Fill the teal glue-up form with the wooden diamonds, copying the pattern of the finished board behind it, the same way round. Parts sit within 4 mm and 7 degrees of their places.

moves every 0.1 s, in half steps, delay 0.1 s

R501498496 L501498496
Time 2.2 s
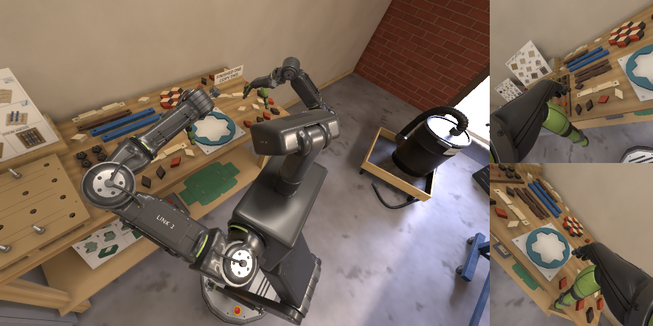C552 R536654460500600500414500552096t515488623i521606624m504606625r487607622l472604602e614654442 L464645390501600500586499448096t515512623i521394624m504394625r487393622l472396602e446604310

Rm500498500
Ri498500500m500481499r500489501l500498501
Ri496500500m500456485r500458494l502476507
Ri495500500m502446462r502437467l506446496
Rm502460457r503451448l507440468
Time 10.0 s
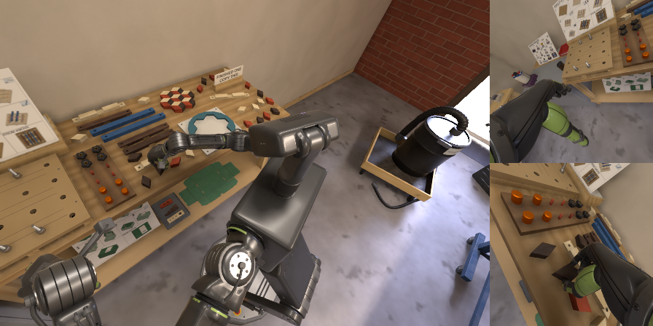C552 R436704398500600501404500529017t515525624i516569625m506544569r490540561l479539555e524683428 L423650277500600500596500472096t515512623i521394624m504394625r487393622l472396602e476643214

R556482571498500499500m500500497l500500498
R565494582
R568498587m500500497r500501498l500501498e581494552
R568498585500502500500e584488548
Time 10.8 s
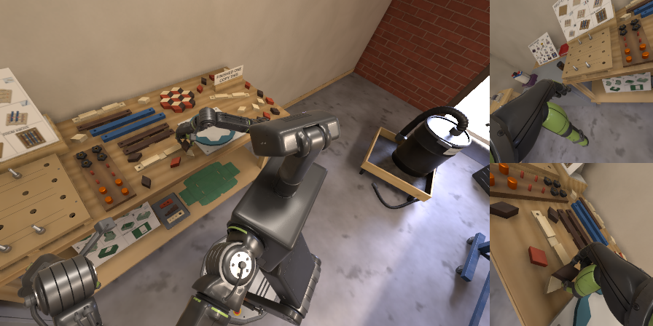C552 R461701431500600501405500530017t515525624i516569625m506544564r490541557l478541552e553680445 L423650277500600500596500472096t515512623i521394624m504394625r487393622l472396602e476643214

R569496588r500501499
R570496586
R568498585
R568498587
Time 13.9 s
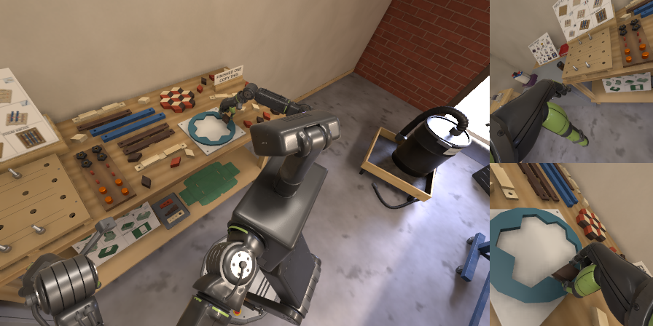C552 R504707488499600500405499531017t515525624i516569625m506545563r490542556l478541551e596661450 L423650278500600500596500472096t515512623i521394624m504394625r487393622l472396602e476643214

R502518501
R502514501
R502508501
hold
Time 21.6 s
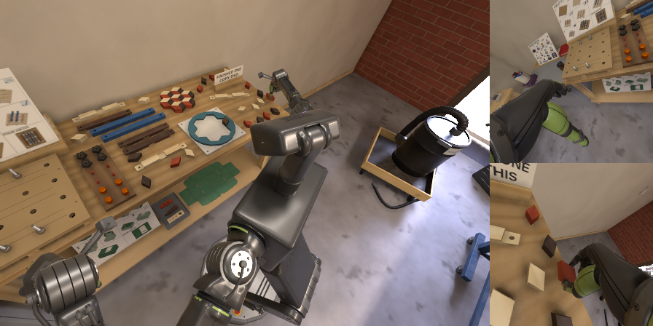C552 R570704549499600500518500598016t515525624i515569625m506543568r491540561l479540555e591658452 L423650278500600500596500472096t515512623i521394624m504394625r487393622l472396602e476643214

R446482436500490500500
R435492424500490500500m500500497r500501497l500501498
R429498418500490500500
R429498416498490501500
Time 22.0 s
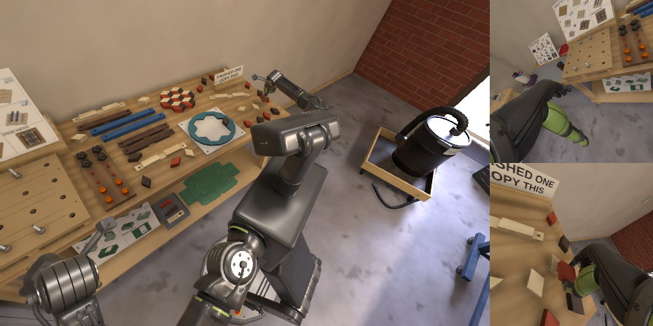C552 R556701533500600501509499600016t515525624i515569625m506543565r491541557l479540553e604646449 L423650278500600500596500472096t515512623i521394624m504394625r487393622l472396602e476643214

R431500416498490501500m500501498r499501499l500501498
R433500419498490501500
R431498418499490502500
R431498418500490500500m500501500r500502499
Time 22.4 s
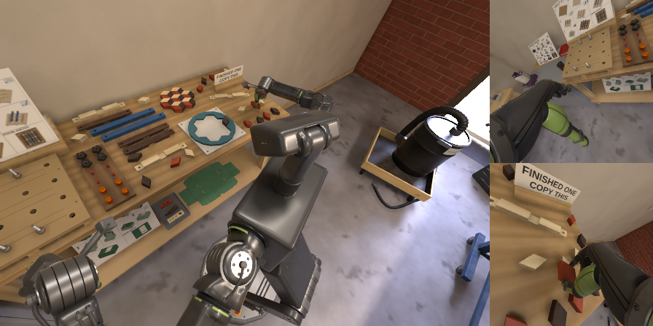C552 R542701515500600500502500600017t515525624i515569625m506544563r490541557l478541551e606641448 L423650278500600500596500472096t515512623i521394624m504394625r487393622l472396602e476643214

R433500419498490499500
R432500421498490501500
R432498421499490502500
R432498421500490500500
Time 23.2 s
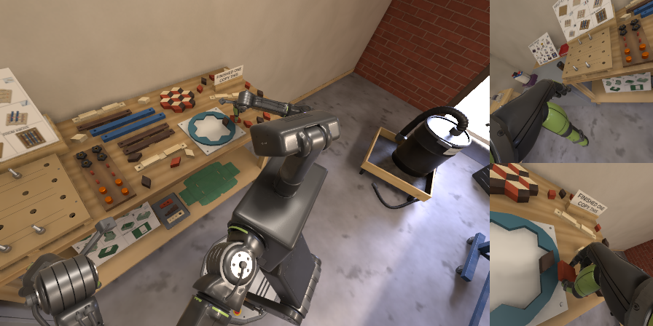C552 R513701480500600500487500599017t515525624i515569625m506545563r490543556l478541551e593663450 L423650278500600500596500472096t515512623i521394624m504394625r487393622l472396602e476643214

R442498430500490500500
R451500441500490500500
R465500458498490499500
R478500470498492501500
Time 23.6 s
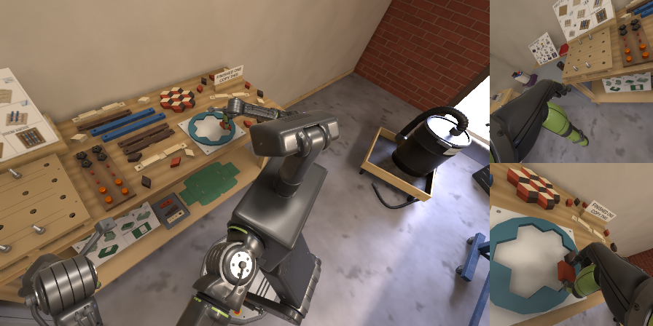C552 R502701467500600500480500598017t515525624i515569625m506545563r490543556l478541551e582671450 L423650278500600500596500472096t515512623i521394624m504394625r487393622l472396602e476643214

R491500487
R499500496
R502498501500500500500
hold
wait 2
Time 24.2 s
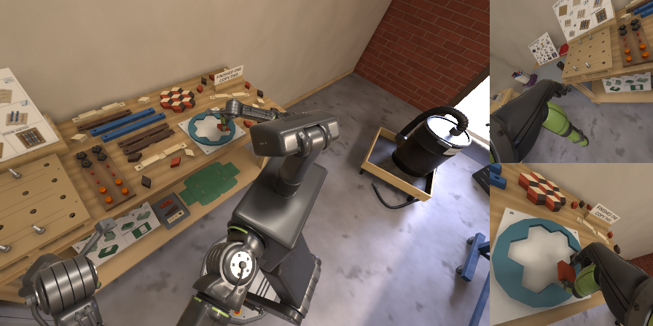C552 R501701465500600500479500598017t515525624i515569625m506545563r490543556l478541551e580672450 L423650278500600500596500472096t515512623i521394624m504394625r487393622l472396602e476643214

R502500501
R503500503
hold
hold
hold
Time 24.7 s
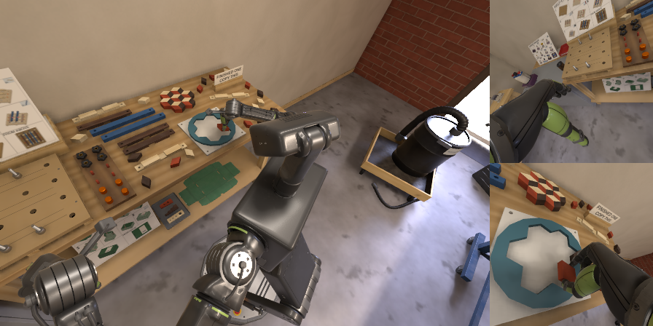C552 R501701466500600500479500598017t515525624i515569625m506545563r490543556l478541551e581672450 L423650278500600500596500472096t515512623i521394624m504394625r487393622l472396602e476643214

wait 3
R503514497
R502528494500498500500
R501528496
R502520499
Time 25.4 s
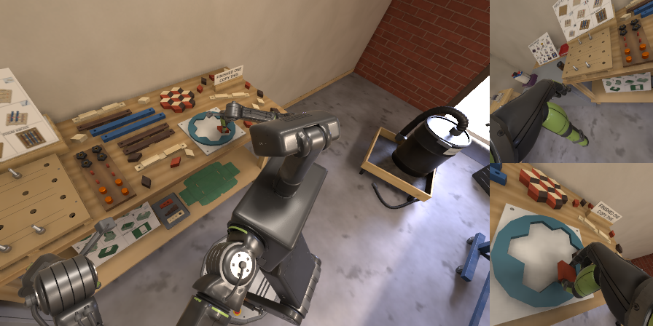C552 R501705465500600500478500597017t515525624i515569625m506545563r490543556l478541551e582672450 L423650278500600500596500472096t515512623i521394624m504394625r487393622l472396602e476643214

R502518501
R502518501
R501518498t500511498
R502514499
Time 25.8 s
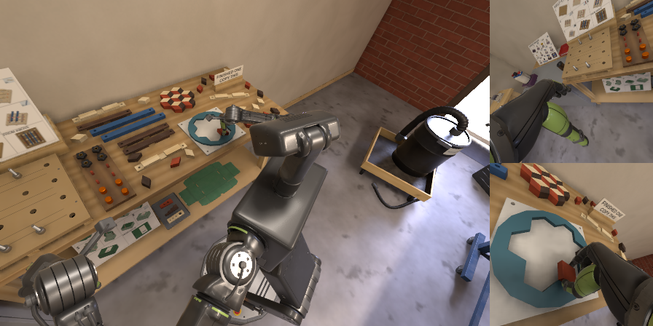C552 R501710465500600500478500598017t515525624i515569625m506545563r490543556l478541551e583674449 L423650278500600500596500472096t515512623i521394624m504394625r487393622l472396602e476643214

hold
hold
hold
Rt500509498i502491498
Rt500503500i501497500
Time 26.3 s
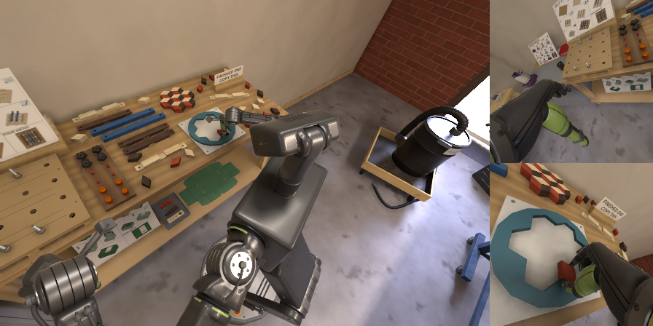C552 R501711465500600500478500598017t515525624i515569625m506545563r490543556l478541551e583674449 L423650278500600500596500472096t515512623i521394624m504394625r487393622l472396602e476643214

Rt500499500i500501500
Rt500497500i499503500
R500500500t500495500i499505500
Rt500493500i500507500m500499505r500498504l500500503
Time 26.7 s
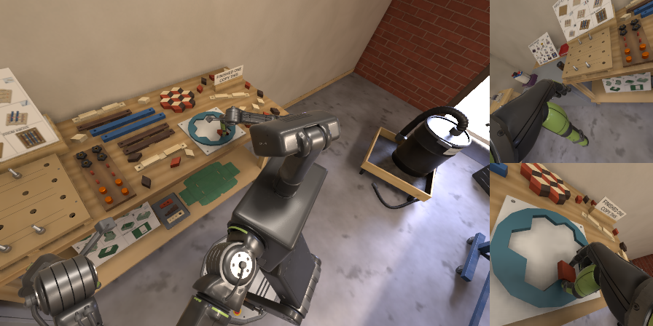C552 R501711465500600500478500598022t515522624i515573625m506545563r490543556l478541551e583674449 L423650278500600500596500472096t515512623i521394624m504394625r487393622l472396602e476643214

Ri500504500m500499506l500499503
Rt500496500m500500506r500498507l501498506
Rm500500506r500500504l500499504
Rm500499505r500500504l500500503
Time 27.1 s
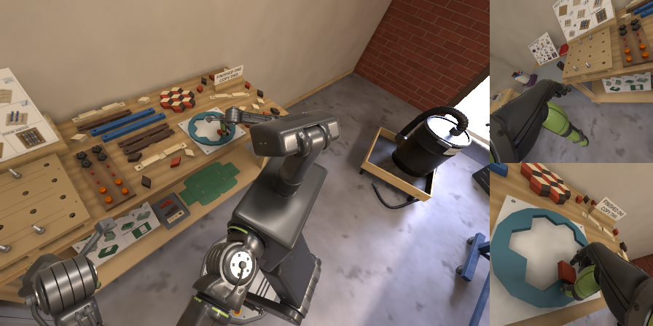C552 R501711465500600500478500598030t515516624i515577625m506544570r490541563l478540556e583674449 L423650278500600500596500472096t515512623i521394624m504394625r487393622l472396602e476643214

Rl500500502
Rr500500502
R502496501m500500501
R502484501r500499501l501500501
R502472501r500499501
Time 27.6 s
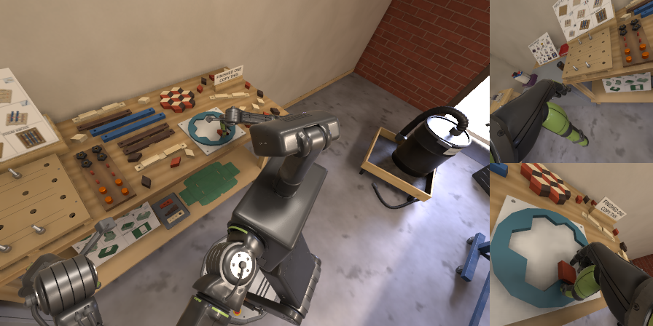C552 R501711465500600500478500598029t515516624i515577625m506543574r490541565l478540558e583674449 L423650278500600500596500472096t515512623i521394624m504394625r487393622l472396602e476643214

R505468506
R508472515
R517482534500502500500
R526494554500504500500
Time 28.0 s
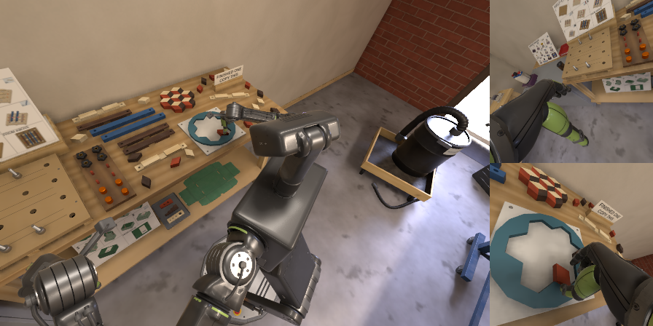C552 R502705467500600500478500598029t515516624i515577625m506543574r490540566l479540559e584671450 L423650277500600500596500472096t515512623i521394624m504394625r487393622l472396602e476643214

R535498571
R542498584500504500500
R544498589t500501500e534458504
R542498588502504501500
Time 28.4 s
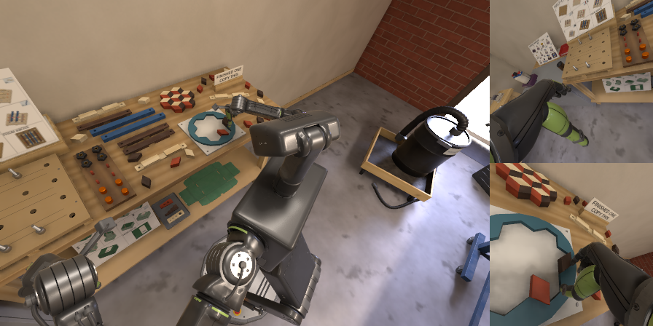C552 R509705483500600500481500598029t515516624i515577625m506543574r490540566l479540559e592664450 L423650278500600500596500472096t515512623i521394624m504394625r487393622l472396602e476643214

R542496588
R542498588500502500500
R542498588500504500500
R541498586
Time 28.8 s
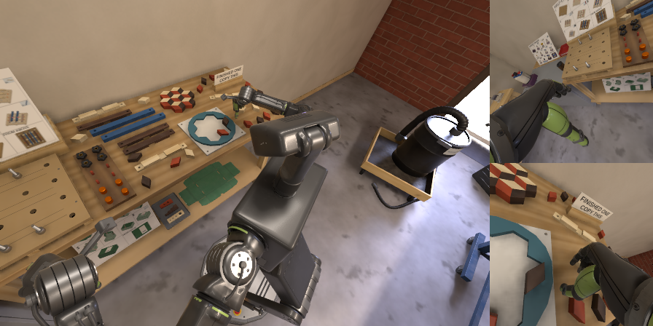C552 R517704500500600500482500598029t515516624i515577625m506543574r490540566l479540559e595660451 L423650278500600500596500472096t515512623i521394624m504394625r487393622l472396602e476643214

R538502576502504501500
R531508564
R520512546501502498500
R514512529501502498500
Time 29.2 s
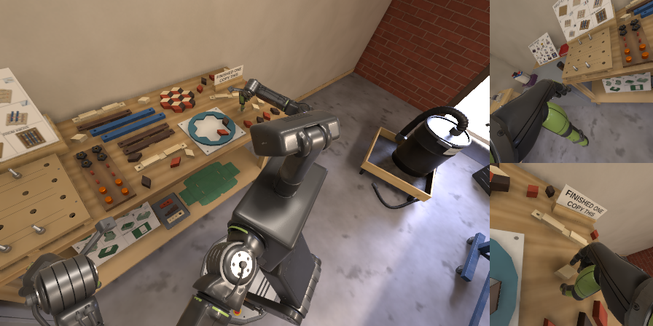C552 R526706518500600500485500599029t515517624i515577625m506543574r490540566l479540559e593661451 L423650278500600500596500472096t515512623i521394624m504394625r487393622l472396602e476643214

R507506512502502501500
R503500503
hold
R501498498
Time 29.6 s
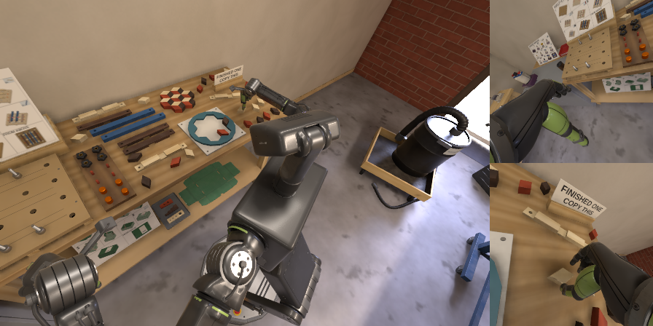C552 R527707521500600500486500599029t515517624i515577625m506543574r490540566l479540559e593661451 L423650278500600500596500472096t515512623i521394624m504394625r487393622l472396602e476643214

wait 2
R499498498
hold
R499498498
hold
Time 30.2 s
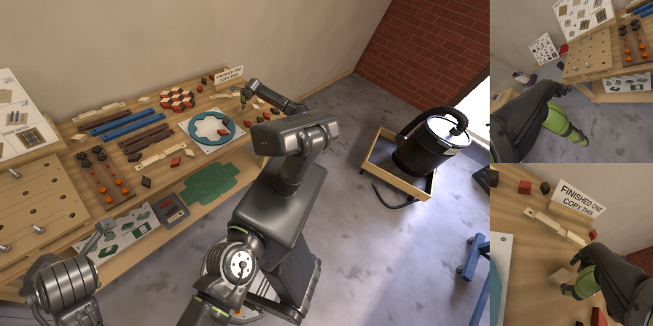C552 R527708521500600500486500599029t515517624i515577625m506543574r490540566l479540559e593661451 L423650278500600500596500472096t515512623i521394624m504394625r487393622l472396602e476643214

hold
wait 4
R501508498
R502518499
R502524499t500505500i501496500m500500499
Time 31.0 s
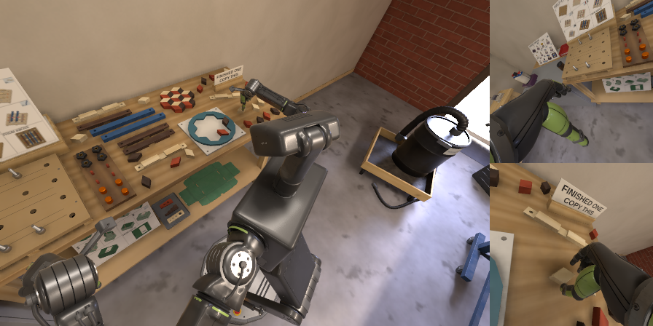C552 R526710521500600500486500599029t515517624i515577625m506543574r490540566l479540559e593662451 L423650278500600500596500472096t515512623i521394624m504394625r487393622l472396602e476643214

R501524498i500496500m500501500
R500518500t500501500i500498500
R500508500t500505499i500495499m500500499r500500499
Rt500504500i500496500m500500501r499500500
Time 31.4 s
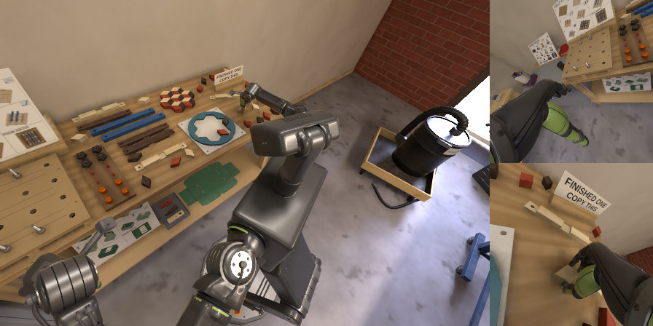C552 R527714521500600500486500599023t515521624i515573625m506544574r490540566l479540559e592664450 L423650278500600500596500472096t515512623i521394624m504394625r487393622l472396602e476643214

Rm500500501r500500501
R501498498t500500501i500501501r500500501
Rt500503499i500497499m500500499r500500499
R501496498t501510498i501490498m500500497r500500497l500500498
R501484498t501514497i502486497
R501470498i502488498m500500497r500500497l501500497
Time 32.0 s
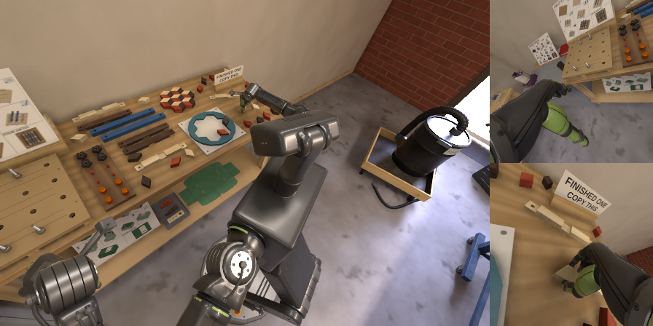C552 R527714521500600500486500599017t515525624i515569625m507544572r490540564l479540558e592663451 L423650278500600500596500472096t515512623i521394624m504394625r487393622l472396602e476643214

R495454494m500500497r500500497
R488444486m500500497r500500497l501500498
R471452470500498500500i501488497m500500497r500500497l500500498
R455468457498496499500m500500497r500500497l500500498
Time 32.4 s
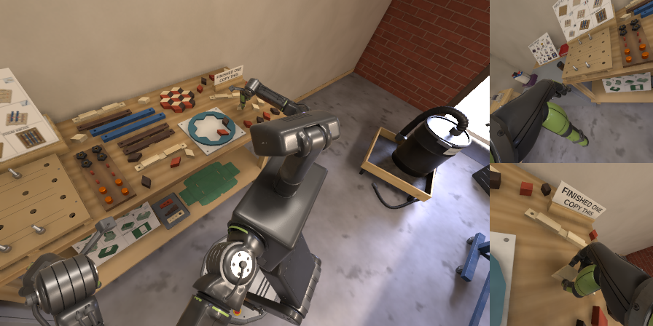C552 R525704519500600500486500599017t515525624i516569625m507544569r490540561l479540555e592661451 L423650278500600500596500472096t515512623i521394624m504394625r487393622l472396602e476643214

R438486442498494499500
R429494430m500500497r500501498l500501498
R425500425500496500500e458524502
R426500427500496500500e451524502
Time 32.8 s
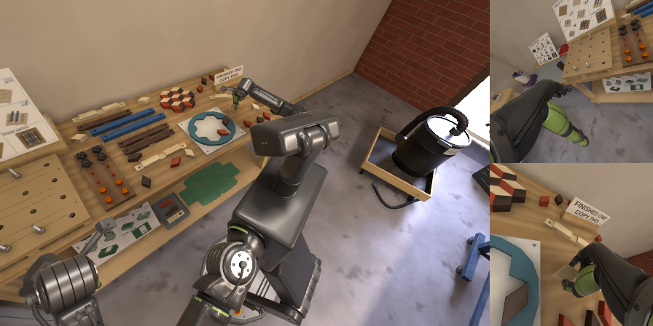C552 R511701506500600500483500598017t515525624i515569625m507544565r490540558l479540553e585666452 L423650278500600500596500472096t515512623i521394624m504394625r487393622l472396602e476643214

R434498436500496500500m500501498r500501499l500501499e454522501
R445498446500496500500
R462500461500496500500
R475504473r499501499
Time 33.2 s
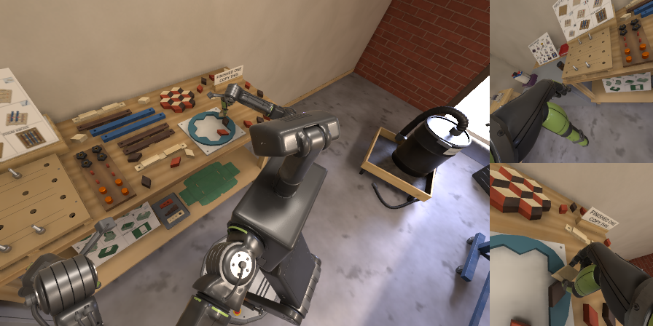C552 R498701493500600500480500598017t515525624i515569625m507545563r490541557l478541552e576670452 L423650278500600500596500472096t515512623i521394624m504394625r487393622l472396602e476643214

R488502486
hold
Rr500502499l500500499
hold
hold
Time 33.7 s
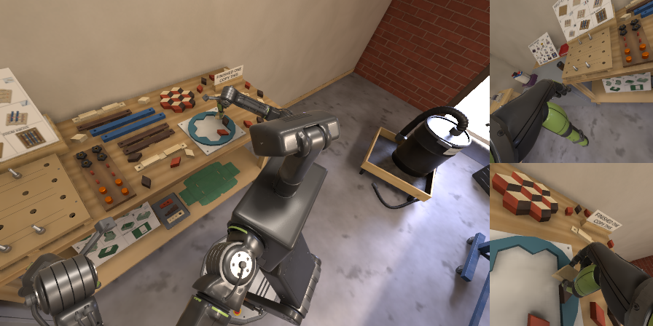C552 R495702490500600500479500598017t515525624i515569625m507545563r490543556l478542551e574671451 L423650278500600500596500472096t515512623i521394624m504394625r487393622l472396602e476643214

hold
R504498501
hold
hold
R502498501
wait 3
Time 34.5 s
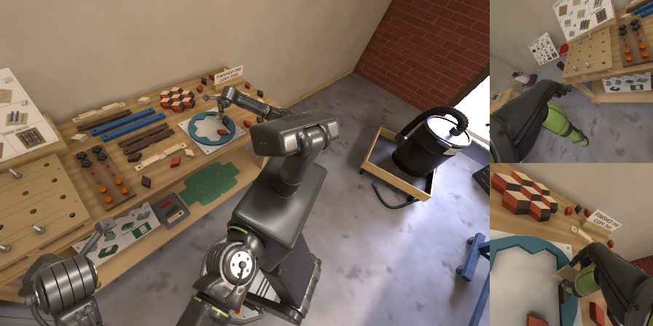C552 R495702491500600500479500598017t515525624i515569625m507545563r490543556l478542551e575671451 L423650278500600500596500472096t515512623i521394624m504394625r487393622l472396602e476643214

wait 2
R501502498502498501500
R499508496
R501512498
R501512498
R502514499
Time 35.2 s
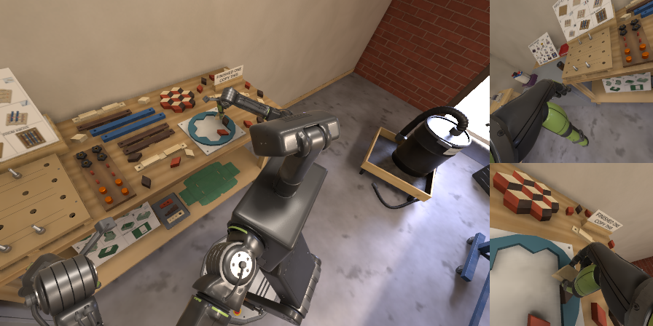C552 R495704490500600501478499598017t515525624i515569625m507545563r490543556l478542551e575671451 L423650278500600500596500472096t515512623i521394624m504394625r487393622l472396602e476643214

R503516497
R503518497
R501518498
R502516501
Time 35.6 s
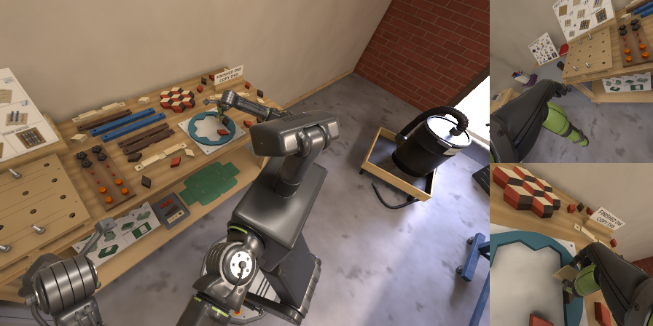C552 R495708490500600501478499598017t515525624i515569625m507545563r490543556l478542551e576673450 L423650278500600500596500472096t515512623i521394624m504394625r487393622l472396602e476643214

R502514501
hold
R502500501
R502498501
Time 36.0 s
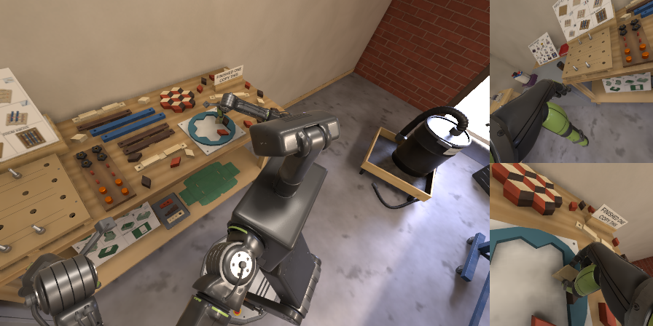C552 R496711490500600501478499598017t515525624i515569625m507545563r490543556l478542551e576673450 L423650278500600500596500472096t515512623i521394624m504394625r487393622l472396602e476643214

hold
Rt502509498i501491498
Rt500503499i500497499
Rt500499500i500501500
Rt499497500i500503500
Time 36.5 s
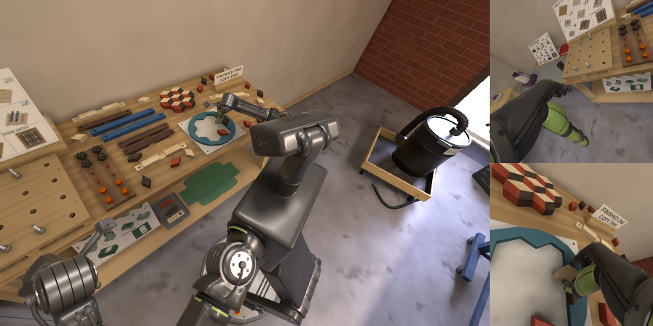C552 R496711490500600501478499598019t515524624i515570625m507545563r490543556l478542551e576673450 L423650278500600500596500472096t515512623i521394624m504394625r487393622l472396602e476643214

Rt500495500i501505500
Rt500492500i500507500m500499505r500498504l500499504
Rt500494500i500504500m500498507r500499503l500499503
Rt500497500m500498507r500498506l501498505
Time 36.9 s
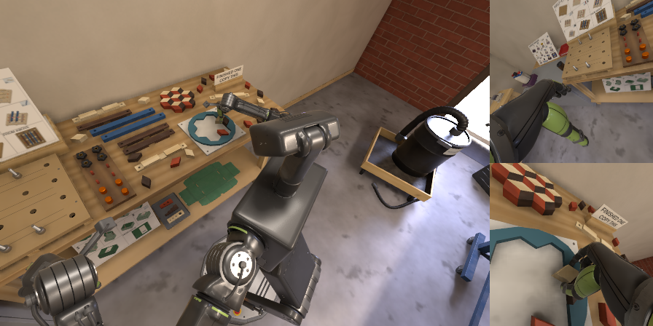C552 R496711490500600501478499598028t515518624i516576625m507544566r490542558l478541553e576673450 L423650278500600500596500472096t515512623i521394624m504394625r487393622l472396602e476643214

Rm500500506r500499504l500500503
Rr500500504l500500503
Rm500501503r500500502l500500502
Rr500500502
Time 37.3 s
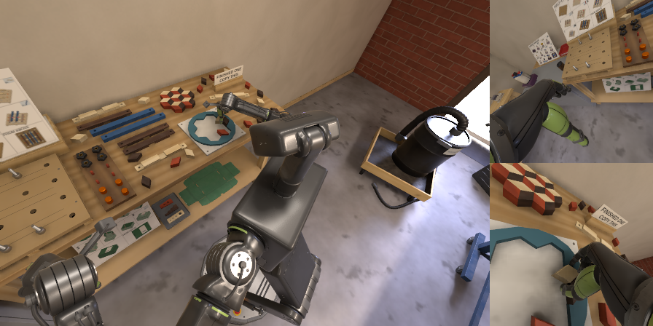C552 R495711490500600501478499598029t515516624i516577625m507543574r490541564l478540557e576673450 L423650278500600500596500472096t515512623i521394624m504394625r487393622l472396602e476643214

R502496499r500500502l501500501
R502484499r500500502l501500501
R502472501500502500500r500499501
R507468504500504500500r500499501l500499501
R515472511500508500500
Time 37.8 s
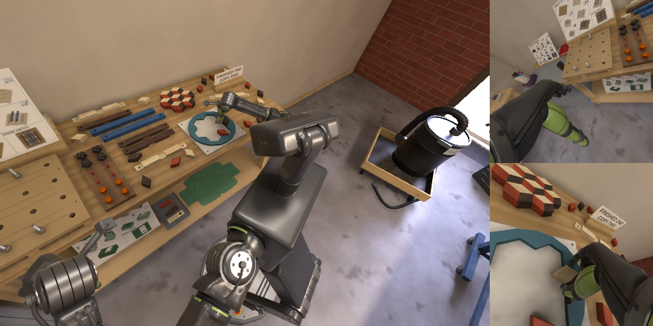C552 R496708490500600501479499598029t515516624i516577625m507544574r490541566l479540558e576673450 L423650278500600500596500472096t515512623i521394624m504394625r487393622l472396602e476643214

R534482525500514500500
R552492537500516500500
R569498548500518500500
R581500558500518500500
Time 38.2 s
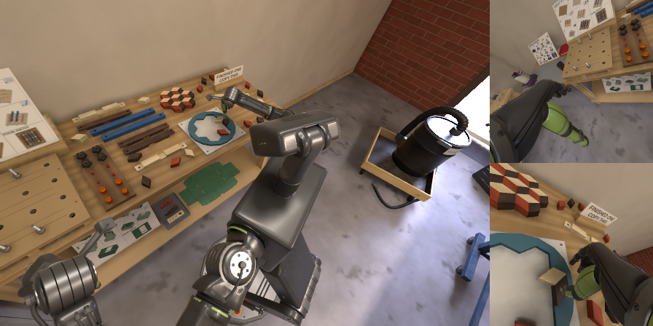C552 R502704495500600501487499599029t515516624i516577625m507544574r490540566l478539559e579670451 L423650278500600500596500472096t515512623i521394624m504394625r487393622l472396602e476643214

R585498563500518500500
R586498562500518500500
R584496561500518500500e544464499
R584496561500518500500
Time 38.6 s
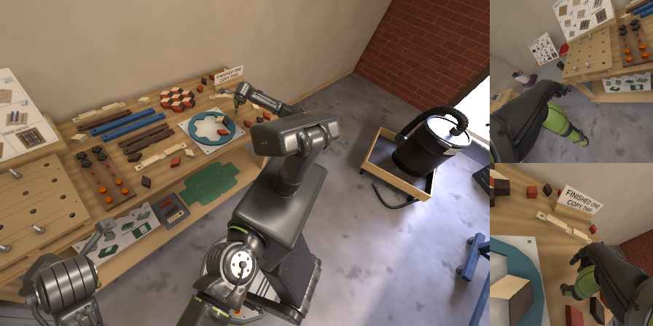C552 R519705508500600500501500600029t515516624i516577625m507544574r490540566l478539559e589665451 L423650278500600500596500472096t515512623i521394624m504394625r487393622l472396602e476643214

R584496561502518501500
R580498560502518501500
R574504554500518500500
R562508544500516500500
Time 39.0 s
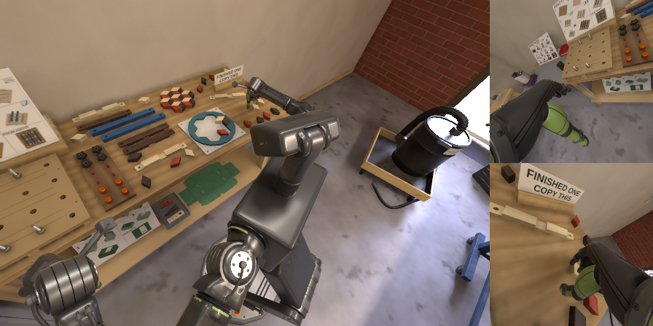C552 R537704522500600500514500599029t515516624i516577625m507544574r490540566l478539559e596658451 L423650278500600500596500472096t515512623i521394624m504394625r487393622l472396602e476643214

R545512532500514500500
R529512521500512500500
R514508508
hold
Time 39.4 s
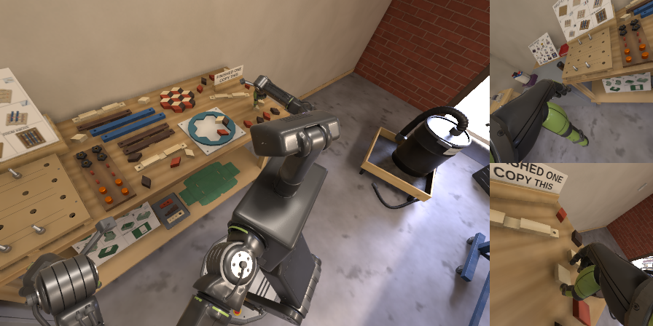C552 R547707530500600499525501597029t515516624i516577625m507544574r490540566l478539559e596658451 L423650278500600500596500472096t515512623i521394624m504394625r487393622l472396602e476643214

hold
hold
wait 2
R498496499
hold
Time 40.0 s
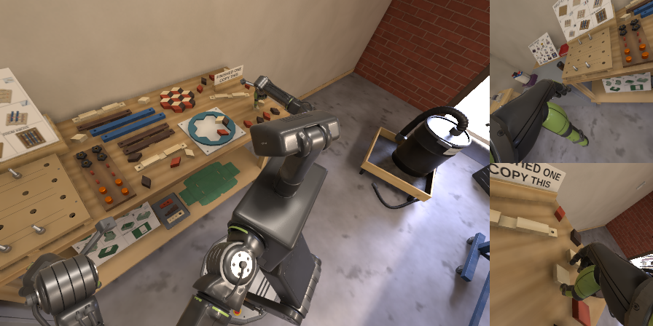C552 R548708530500600500526500597029t515516624i516577625m507544574r490540566l478539559e596658451 L423650278500600500596500472096t515512623i521394624m504394625r487393622l472396602e476643214

R499498498
hold
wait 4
R501508498
R501520498t500504500i500497500
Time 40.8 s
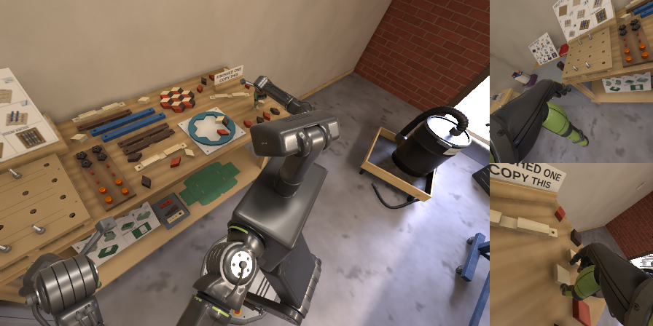C552 R548708530500600500526500597029t515516624i516577625m507544574r490540566l478539559e596659451 L423650278500600500596500472096t515512623i521394624m504394625r487393622l472396602e476643214

R501528498t500505500
R501524498502500501500i500497500
R501516498t500504500i500496500
R501508498t500504500
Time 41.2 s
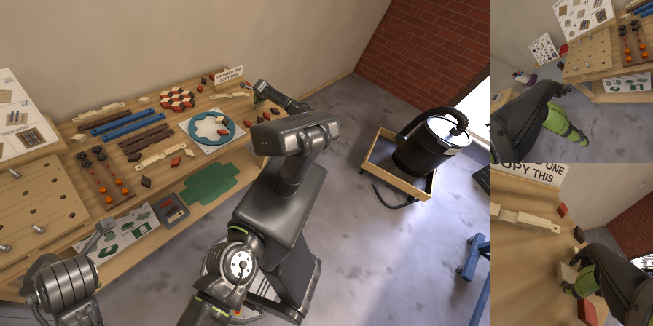C552 R548714530500600500526500597022t515521624i516573625m507544574r490540566l478539559e596660450 L423650278500600500596500472096t515512623i521394624m504394625r487393622l472396602e476643214

Rt500504500i500496500
Rt500504500i500496500
Rt499500500i499500500
Rt500505499i500496499m500500499r500500499
R500496500t501510498i501491498m500500497r500500497l501501498
R500484500t501512497i501488497
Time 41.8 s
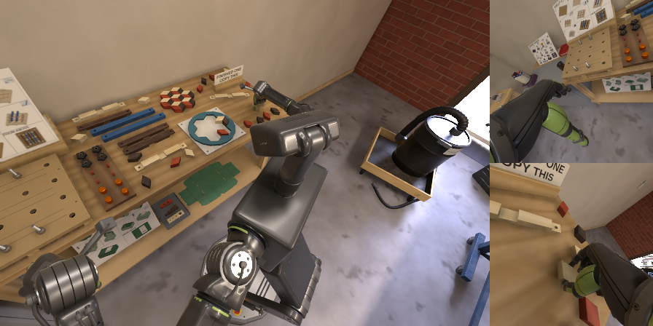C552 R548714530500600500526500597018t515524624i515570625m507544574r490540566l478539559e596661450 L423650278500600500596500472096t515512623i521394624m504394625r487393622l472396602e476643214

R499470498m500500497r500500497l501501497
R494452494500492500500t501512497i502488497m500500497r500500497
R490444486500484500500m500500497r500500497l500500498
R478452475500474500500m500500497r500500497l500500498
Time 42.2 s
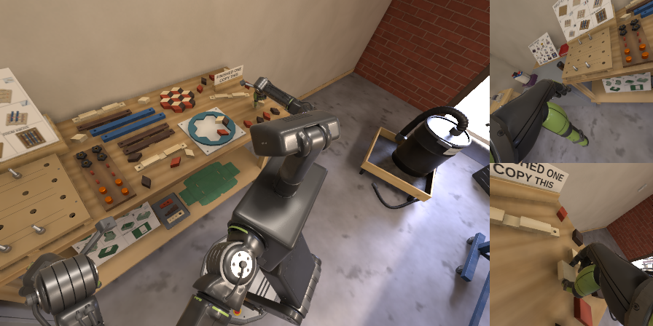C552 R547706529500600500520500598017t515525624i516569625m507544569r490540561l479540555e598657450 L423650278500600500596500472096t515512623i521394624m504394625r487393622l472396602e476643214

R466468460500466500500m500500497r500500497l500500498
R453482448500464500500
R445492440498464499500m500500497r500501498l500501498
R442498436498464499500
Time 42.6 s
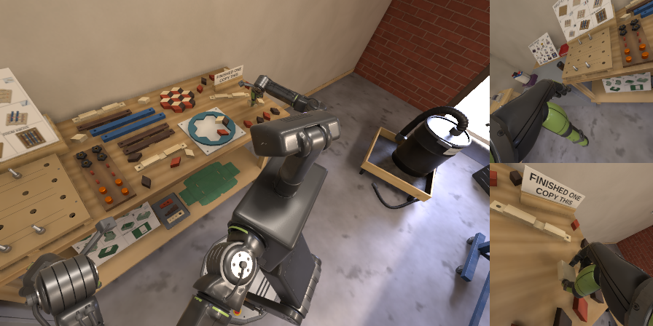C552 R538701518500600500494500600017t515525624i516569625m507544566r490540558l479540553e602650449 L423650278500600500596500472096t515512623i521394624m504394625r487393622l472396602e476643214

R442500436500464500500
R442500436500464500500m500501498r499501499l500501499
R440500436498462499500
R439500438498464501500
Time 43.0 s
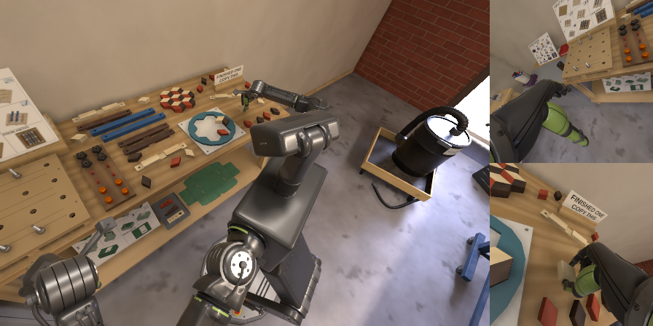C552 R527701506501600501471500596017t515525624i516569625m507544563r490541557l478542552e603649449 L423650278500600500596500472096t515512623i521394624m504394625r487393622l472396602e476643214

R441498438499464502500r500501499l500500499
R442498436500464500500
R442500436500464500500
R442500436500464500500
